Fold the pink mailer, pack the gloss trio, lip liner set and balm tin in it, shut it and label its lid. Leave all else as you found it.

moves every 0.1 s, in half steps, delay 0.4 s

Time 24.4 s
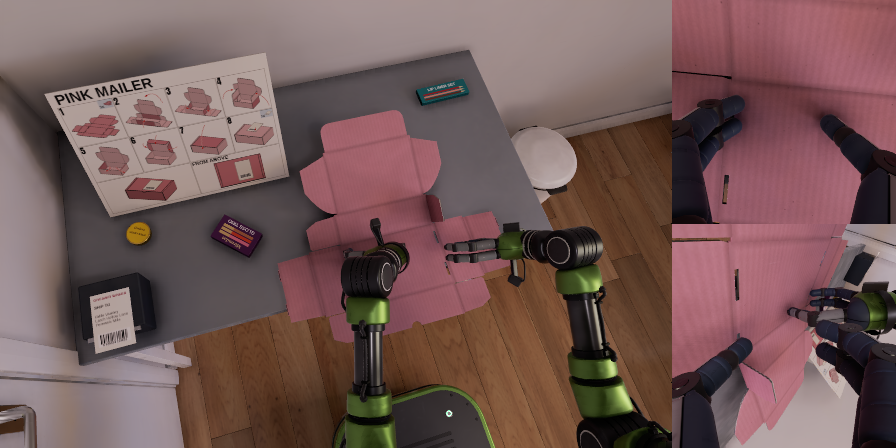C569 R584738320414549511450421463058t500462646i512536646m488537646e640713225 L539750324483590539596505528070t500543645i512457646m488454646e533712212

R485564417448592505500
R484592458465562503500
R484588501479532502500
R483560533
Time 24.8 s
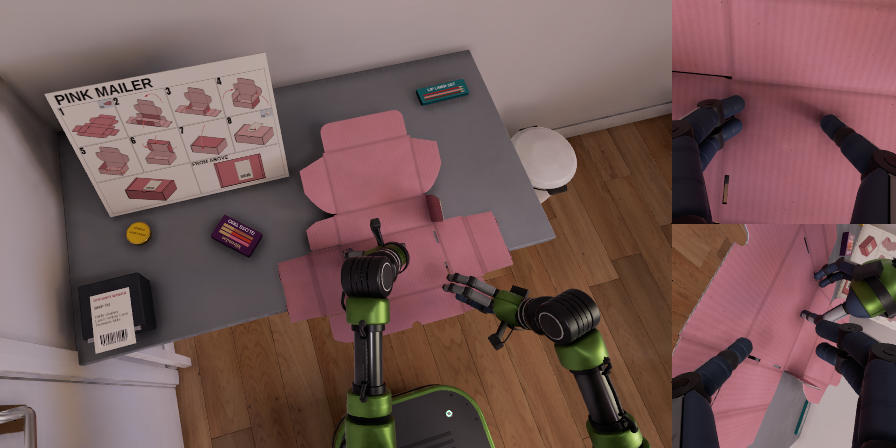C569 R582737298431557545450418526058t500462646i512536646m488537646e652710203 L539750324483590539596505528070t500543645i512457646m488454646e533712212

R483524552496504501500
R481504559
R486480548
R492452529
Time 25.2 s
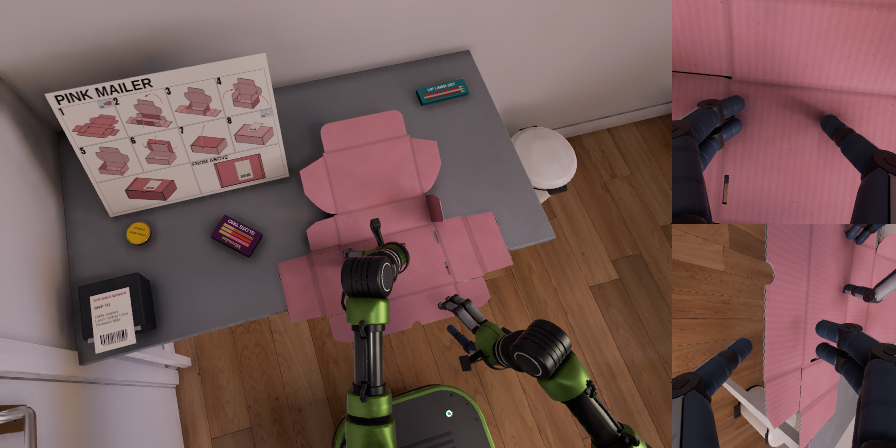C569 R581749288452567556471427562058t500462646i512536646m488537646e659709204 L539750324483590540596505528070t500543645i512457646m488454646e533712212

R494428519
R493418521t500502500
R488420536
R485428552
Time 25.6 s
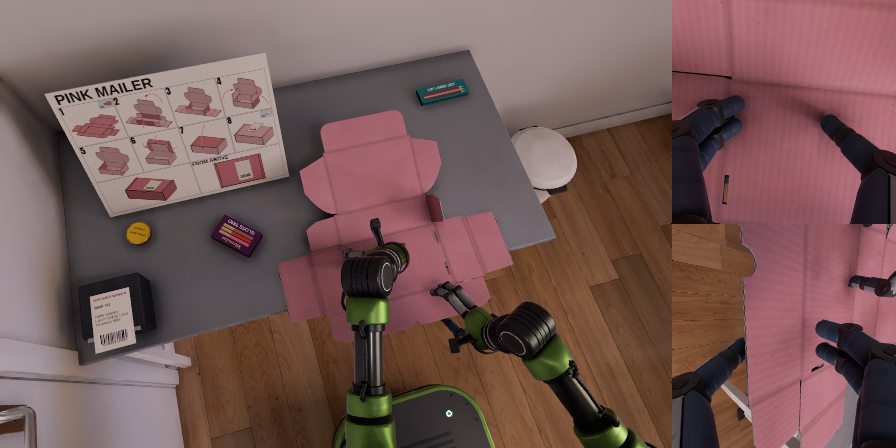C569 R578752297453568556472428564058t500462646i512536646m488537646e652711210 L539750324483590539596505528070t500543645i512457646m488454646e533712212

R479442569t500505499
R475458580t500508499
R477474571t500511499
R484486548t500512499
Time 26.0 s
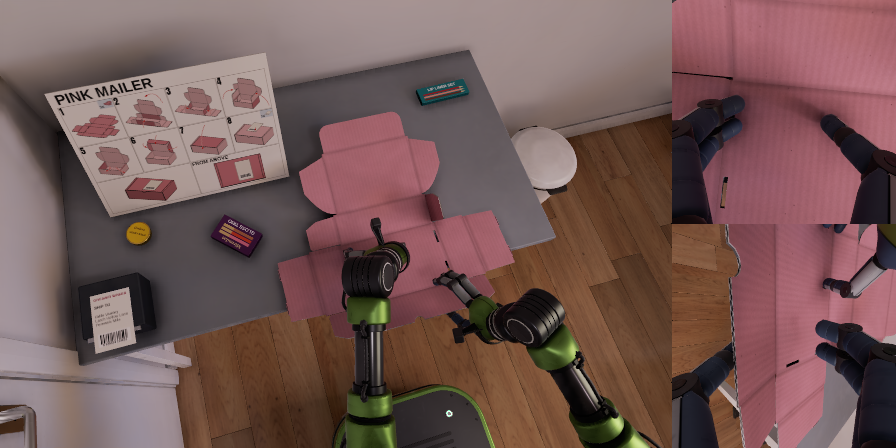C569 R577740300453568556472428564062t500458646i512536646m488537646e648712214 L539750324483590540596506529070t500543645i512457646m488454646e534712212

hold
Rt500510500
Rt500508500
hold
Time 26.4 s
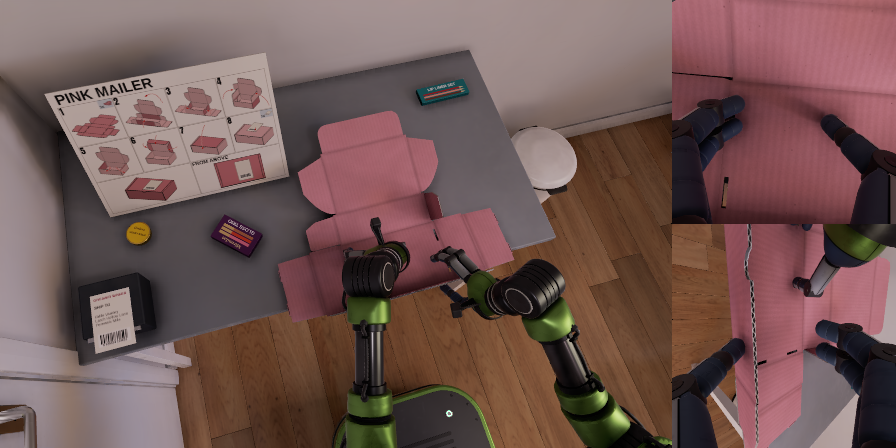C569 R574733311453569555472429564063t500456645i512536646m488537646e640713225 L539750324483590540595505530070t500543645i512457646m488454646e534712212

hold
hold
R491510523t500504500
R487518540t500503500
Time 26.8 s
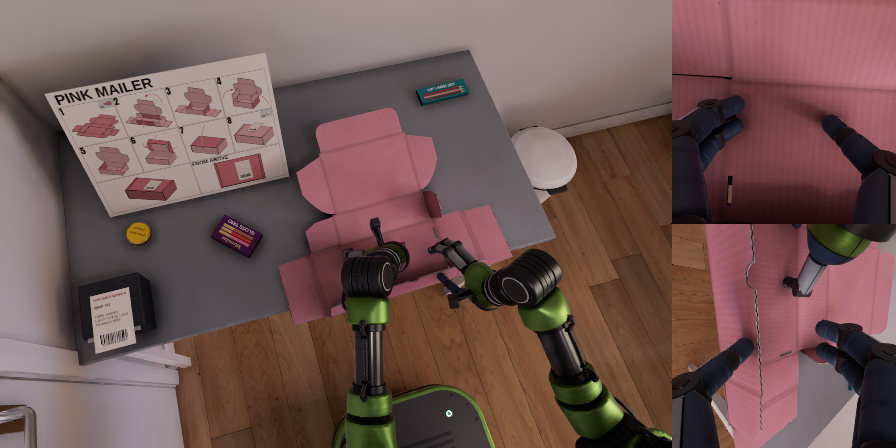C569 R573732313453569555472429564056t500464645i512536646m488537646e639713227 L538750324483590540595505529070t500544645i512457646m488455646e534712212

R487522542t500502500
R489520530t500501500
R494518517t500500501
R497512505t500499500
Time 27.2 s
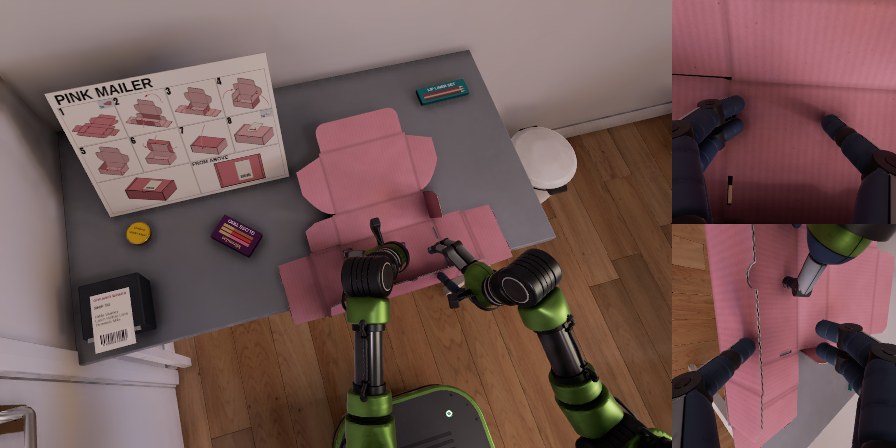C569 R573732314453569555472429564055t500465645i512536646m488537646e638713227 L538750324483590540596505529070t500544645i512457646m488455646e534712212

R507492475t500498500
R516474442t500497500
R529480414t500496500
R536496408502494500500t500496500
